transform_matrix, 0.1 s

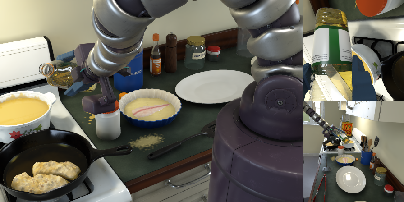R 556 267 201, 74 15 -66, -67 5 -74, 85. Camera -403 570 746, 74 -44 -51, -51 -86 1
matrix: 0.077 -0.669 0.740 0.556 -0.988 0.051 0.149 0.267 -0.137 -0.742 -0.656 0.201; gripper: 0.085

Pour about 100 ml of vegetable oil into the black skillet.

matrix: 0.079 -0.657 0.750 0.555 -0.989 0.043 0.142 0.268 -0.125 -0.753 -0.646 0.203; gripper: 0.075
